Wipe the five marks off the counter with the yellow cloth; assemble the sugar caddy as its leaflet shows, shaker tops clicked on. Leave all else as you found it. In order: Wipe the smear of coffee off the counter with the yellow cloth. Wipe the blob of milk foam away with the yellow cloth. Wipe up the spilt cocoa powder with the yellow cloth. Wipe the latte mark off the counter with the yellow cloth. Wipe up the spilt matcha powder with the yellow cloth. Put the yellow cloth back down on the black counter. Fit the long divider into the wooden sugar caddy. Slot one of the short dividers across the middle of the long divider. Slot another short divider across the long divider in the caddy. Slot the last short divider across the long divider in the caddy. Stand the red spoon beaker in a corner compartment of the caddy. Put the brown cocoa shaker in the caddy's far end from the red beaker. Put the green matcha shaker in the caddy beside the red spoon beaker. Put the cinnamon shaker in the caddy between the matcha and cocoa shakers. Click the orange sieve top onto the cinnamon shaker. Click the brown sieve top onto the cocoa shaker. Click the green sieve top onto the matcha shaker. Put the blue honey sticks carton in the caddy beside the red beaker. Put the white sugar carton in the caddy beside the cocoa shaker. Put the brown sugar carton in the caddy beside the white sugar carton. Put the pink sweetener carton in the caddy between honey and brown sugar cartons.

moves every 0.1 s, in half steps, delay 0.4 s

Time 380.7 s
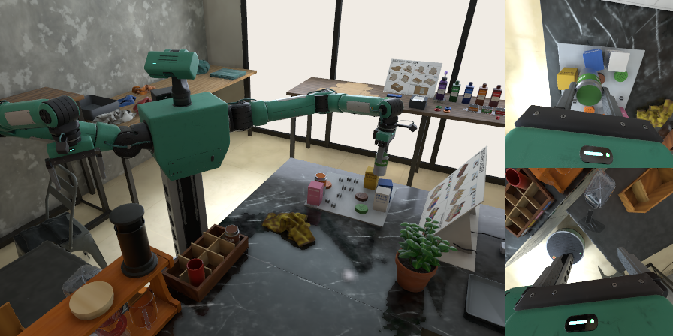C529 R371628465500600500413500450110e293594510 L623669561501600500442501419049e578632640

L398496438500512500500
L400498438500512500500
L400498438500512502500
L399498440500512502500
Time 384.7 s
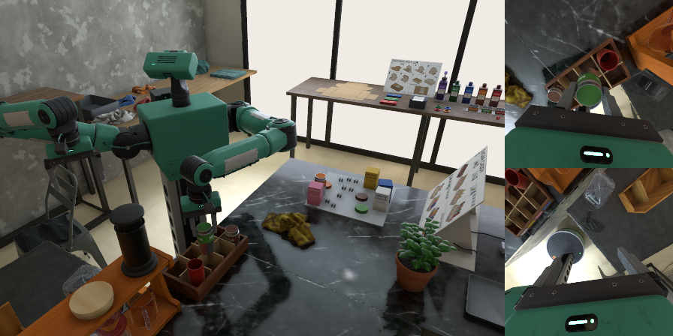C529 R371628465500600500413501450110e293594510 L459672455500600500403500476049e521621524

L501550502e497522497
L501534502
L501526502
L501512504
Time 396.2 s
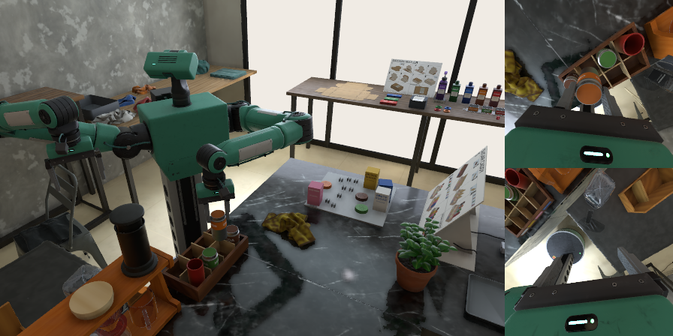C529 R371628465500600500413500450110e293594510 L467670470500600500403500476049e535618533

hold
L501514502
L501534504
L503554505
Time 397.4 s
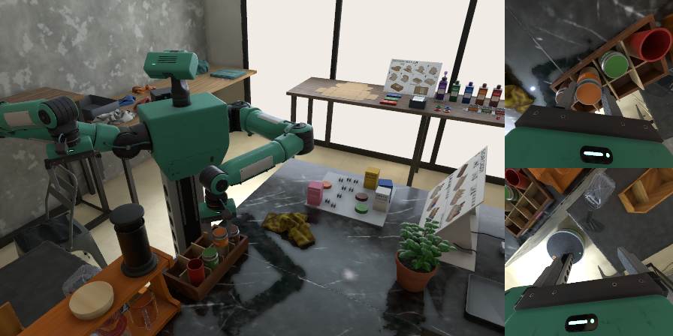C529 R371628464500600500413500450110e293594510 L467690470500600500403500476049e536628532

hold
hold
hold
L501502502500500500510
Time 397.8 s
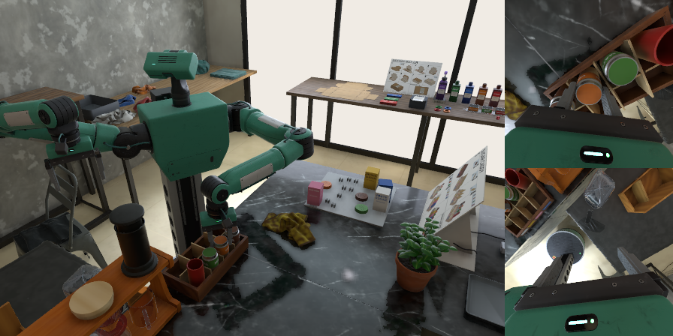C529 R371628465500600500413500450110e293595510 L467697470500600500403500476049e536632532

L501502502500500500507
hold
hold
L501482504e498486500
L501456504
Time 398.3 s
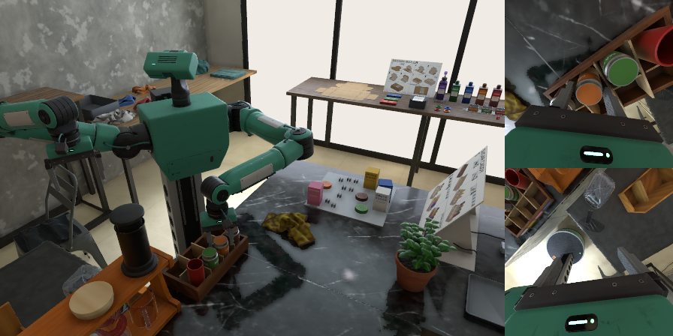C529 R371628465500600500413500450110e293594510 L468697470500600500403500476059e536633532

L515438516500498500509
L537440542500494500500
L560456564500488500500
L573478580500484500500
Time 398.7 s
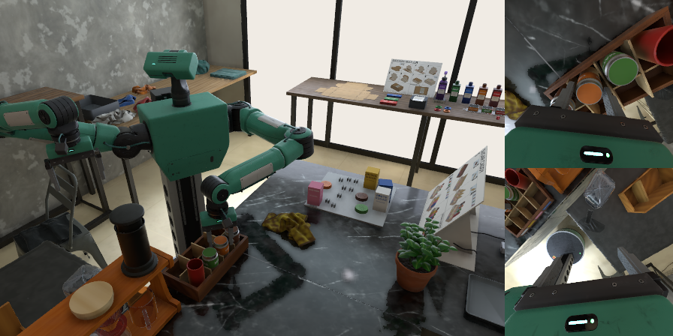C529 R371628464500600500413500450110e293594510 L468695470500600500403500476056e536632532

L580494584500484500500
L580500584500484500500
L580502585502482500500e570496585
L580502587502482500500
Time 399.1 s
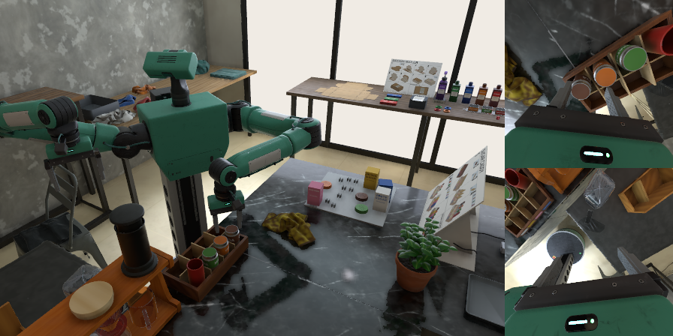C529 R371628465500600500413501450110e293594510 L476685479500600500404500471065e544625538

L580500585502484500500
L580500584500484500500
L580500584500484498500
L580500585500484498500
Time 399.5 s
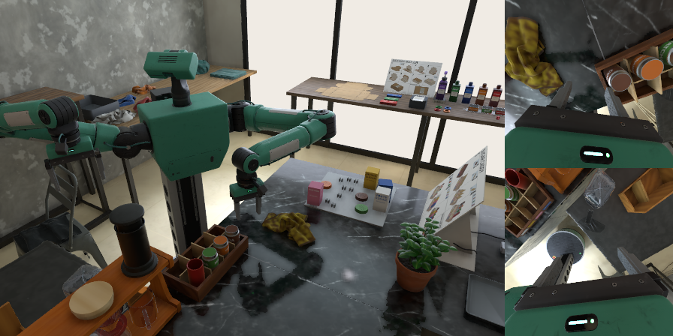C529 R371629465500600500413501450110e293595510 L492685496500600500409500459065e560625555

L580500585502484500500e539504617
L580500585502482500500
L578500585500482500500
L578502585500484500500
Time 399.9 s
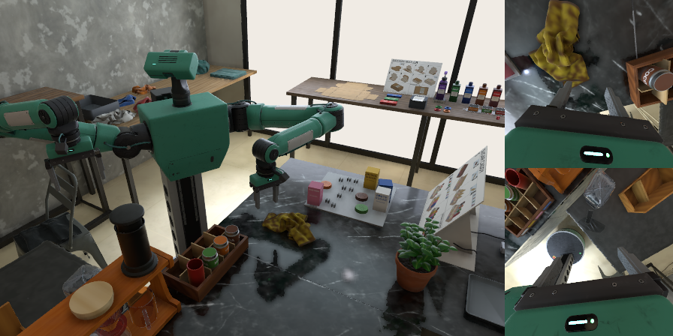C529 R371628465500600500413501450110e293595510 L509685513501600499414500449065e573626576

L578502585500484500500
L579500583502484500500
L579500583502484500500
L577500583500484500500
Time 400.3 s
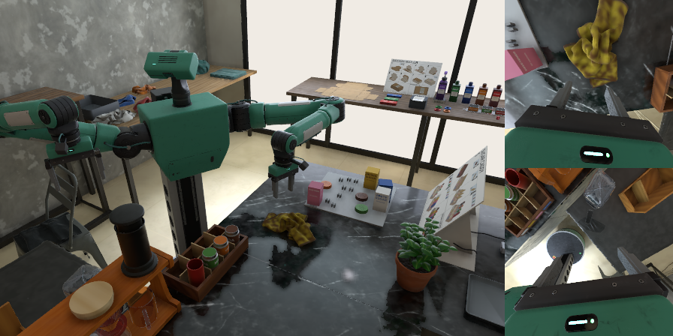C529 R371628465500600500413501450110e293595510 L525685531500600499421500438065e580628602

L578500585500482498500
L578500585500482498500
L579500583500484500500
L577500583500484500500
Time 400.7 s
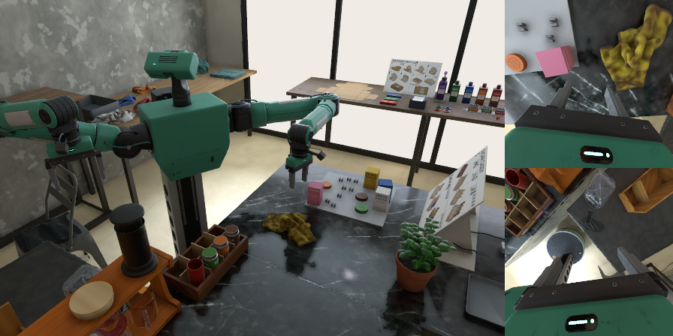C529 R371628465500600500413500450110e293595510 L542686548500600500429500430065e580632629

L577500583500484500500
L577500583500484500500
Re503498497 L568500574500486498500e460518564
L554500558500488498500e469520544
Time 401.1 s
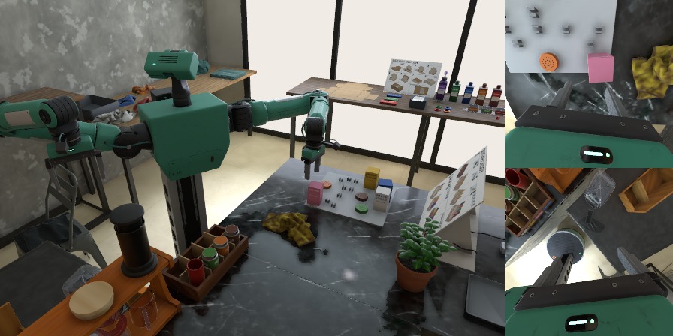C529 R371628465500600500413500450110e293595510 L558686565500600499438499422065e573636654

L536498538500492500500e482512524
L514498518502496500500
hold
L498498500
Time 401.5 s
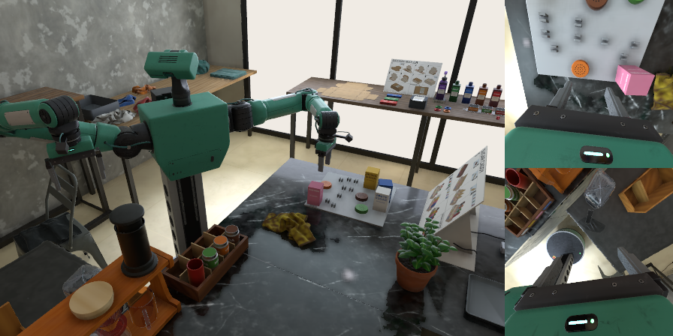C529 R371628465500600500413500450110e293595510 L573686581500600499447500415065e563639672

hold
hold
hold
L498500500
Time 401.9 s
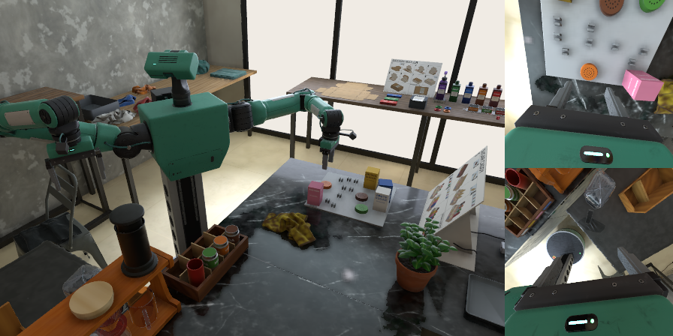C529 R371628465500600500413500450110e293595510 L576686584500600500449500414065e561641675

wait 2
L498498501
hold
L498502501
L497520503
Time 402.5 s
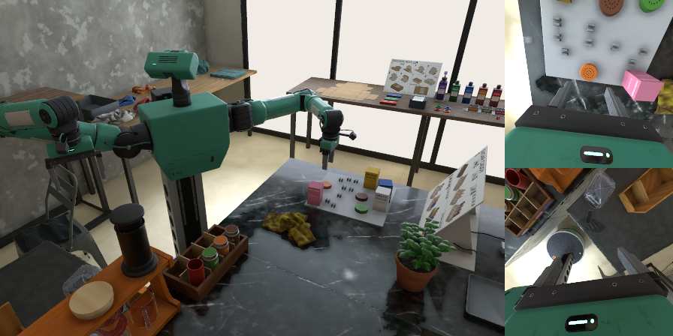C529 R371628465500600500413500450110e293595510 L576686584500600500449500414065e561641675

L497542503
L497562503
L498572501
L500576502
L500572502
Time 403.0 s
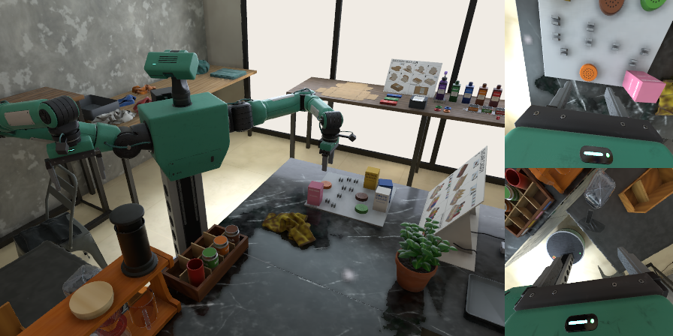C529 R371628465500600500413500450110e293595510 L576689584500600500449500414065e561641675

L500558502
L498540501
L498522501
hold
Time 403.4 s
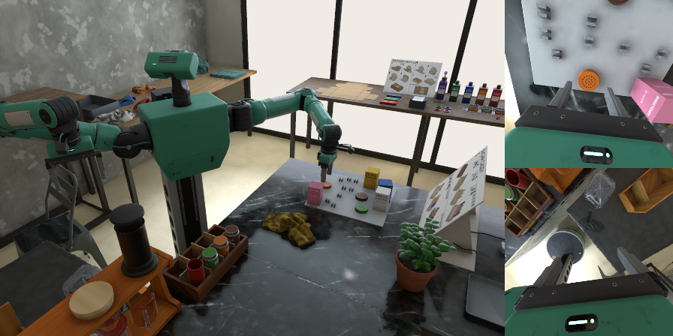C529 R371628465500600500413500450110e293595510 L576704584500600501449500414065e561640675

hold
L500496500498500500460
L500498500498500500460
L498498501500500500460
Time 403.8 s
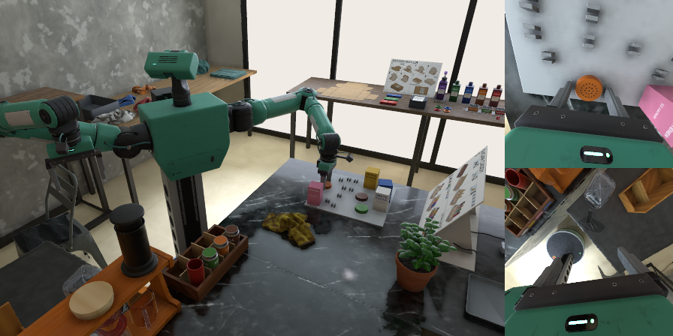C529 R371628465500600500413500450110e293595510 L576712585500600500449500414065e562639674

L498498501500500500490
L498498501500500500490
L500498502500500500490
hold
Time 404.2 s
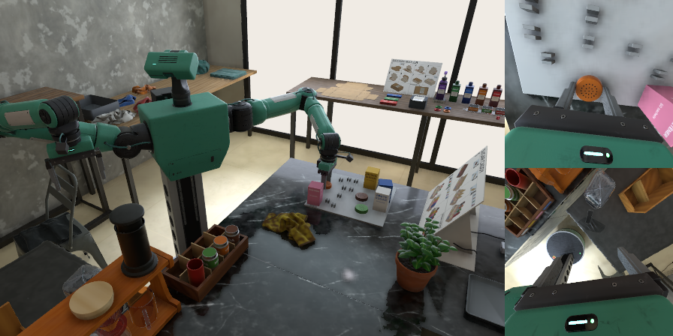C529 R371628465500600500413500450110e293595510 L576712584500600500449500414051e562639674

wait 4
L498472501e495508503
L496442499
L483418486500502500500
L466412471500506500500
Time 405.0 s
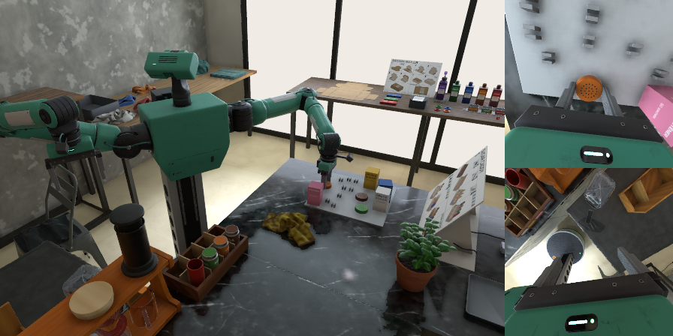C529 R371628465500600500413500450110e293595510 L576712584500600500449500414051e562639674

L450418451500510498500
L439432438500514500500
L431446430500514500500
L427458427500514500500
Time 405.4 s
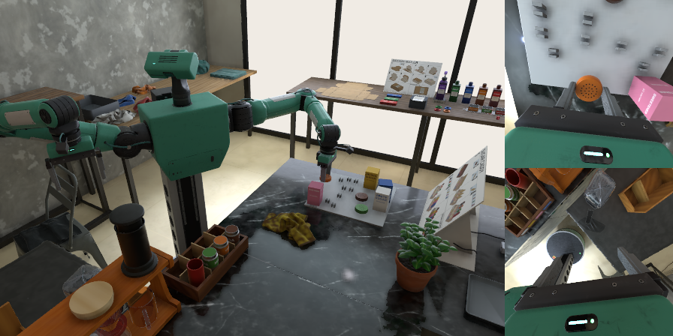C529 R371628465500600500413500450110e293595509 L574700582500600500448500415051e561640675

L423470426500516500500
L422480423500516500500e541476393
L419488420500518502500e537472383
L421492419500516502500e529468380
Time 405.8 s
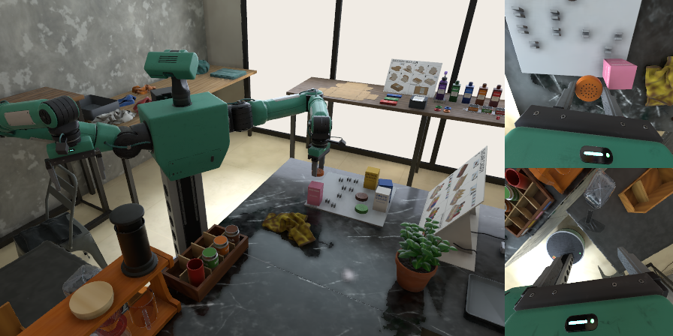C529 R371628465500600500413500450110e293595509 L561687569501600500441500420051e569638663

L421494419500516500500
L422492421500516500500
L422490421500516500500
L421492421498516501500
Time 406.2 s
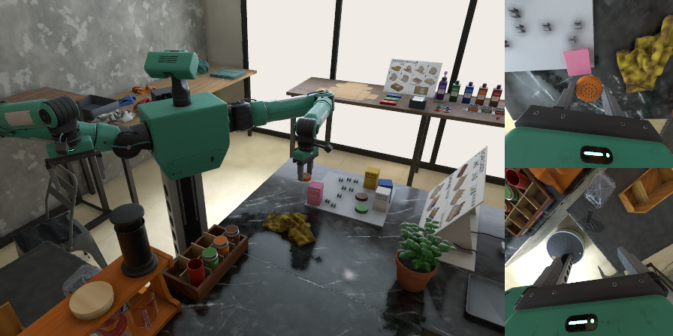C529 R371628465500600500413500450110e293595510 L545683552500600500431500427051e577633642

L421492421498516501500
L421492421500516500500e480482372
L422492421500516500500e471478375
L423492419498518500500e465482382
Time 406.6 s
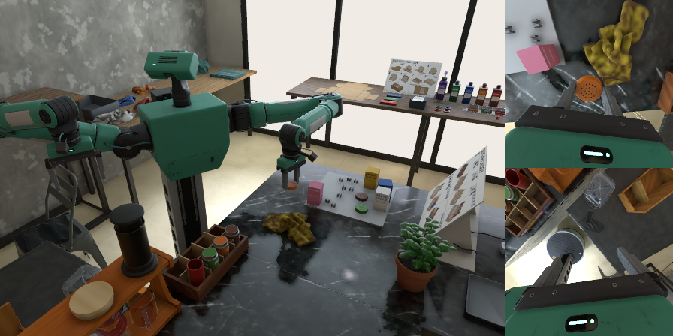C529 R371628465500600500413500450110e293595510 L529682535501600501423501436051e581627615

L422492421498518501500e456486386
L422492421500516502500
L422492421500516502500
L422492421498516500500
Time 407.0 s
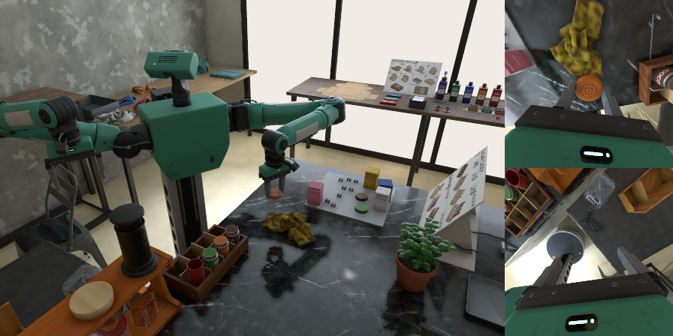C529 R371628465500600500413500450110e293595510 L513681518500600501416501445051e577623589

L422492421498516500500
L422492421498516500500
L422492421498516501500e426496416
L424492424498516501500e424494424
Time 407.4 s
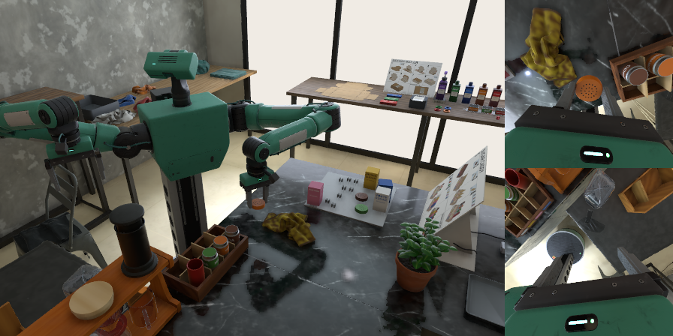C529 R371628464500600500413500450110e293595510 L497679501500600501410500456051e567621565

L426492424500516502500
L433494430498514500500
L452508451498510500500
L476522473498506500500
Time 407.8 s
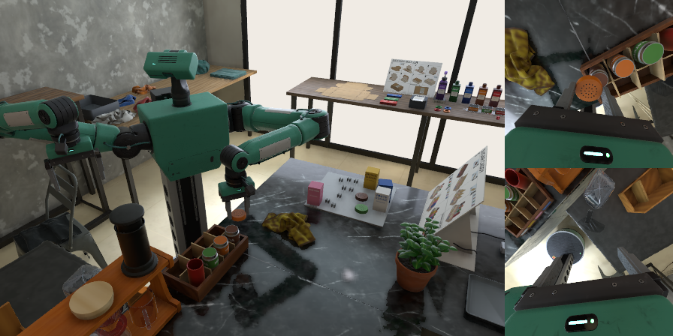C529 R371628464500600500413500450110e293595510 L480678484500600500406500466051e552621546

L494520492
hold
hold
hold
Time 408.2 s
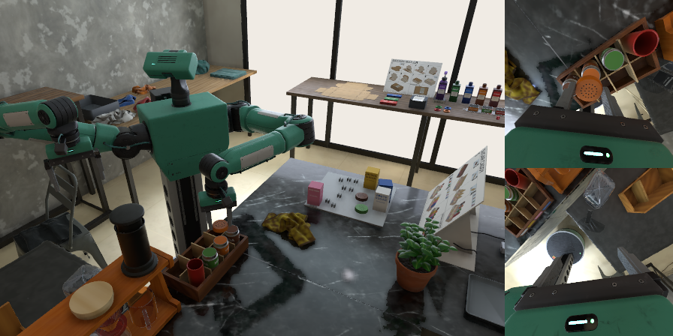C529 R371629464500600500413501450110e293595510 L468679471501600501403501475051e537621534

hold
hold
hold
L503498503
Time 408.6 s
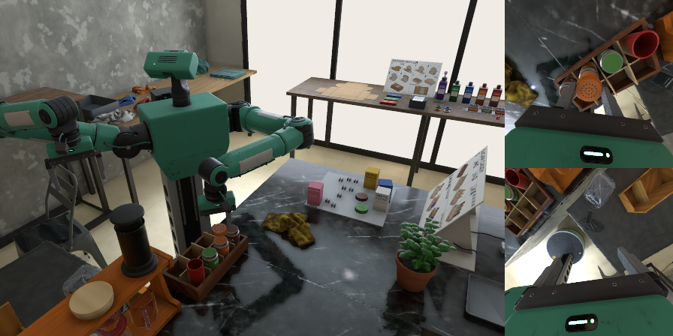C529 R371628465500600500413500450110e293595510 L467681470500600500403500475051e536622532

hold
hold
L501498504
hold
L501502504499500506500
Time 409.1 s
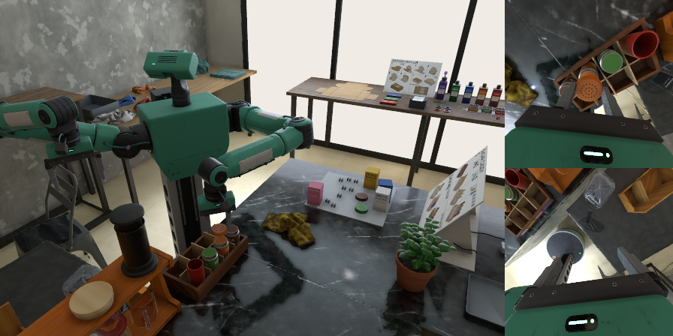C529 R371628465500600500413500450110e293595510 L467681470500600500403500475051e536622532

L503510503495500513500
L505520503494500517500
L505526503494500517500
L501530502497500514500
L500530502498500508500
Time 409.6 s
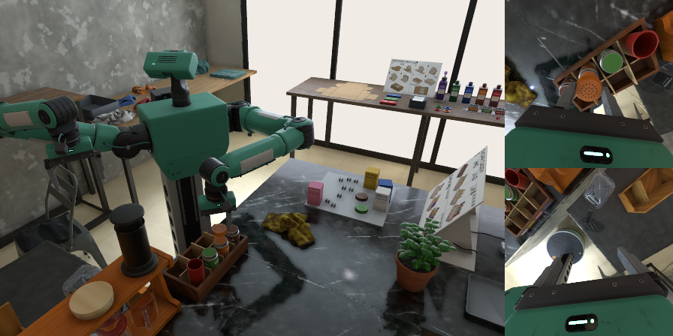C529 R371628465500600500413500450110e293595510 L467681470498600499403498475051e537623533

L498524501
L496514501
L496506501501500496500
L498502501502500490500
